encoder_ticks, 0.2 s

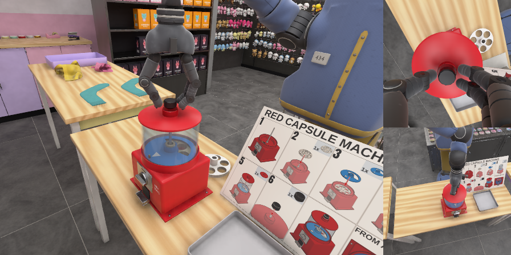R joints 127 22 -120 99 -70 30 3, 781 -82 1039, 1 0 -100, -94 35 -1, 38, tips 0 -31 176, 15 29 178, -15 29 178. Torso joints 581. Camera 1028 379 1243, -50 -72 -48, -84 55 4
3490,2301,682,3171,1249,2394,2085,38,0,-31,176,15,29,178,-15,29,178,581

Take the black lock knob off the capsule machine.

3468,2309,718,3164,1211,2379,2362,38,0,-31,176,15,30,178,-15,29,178,581
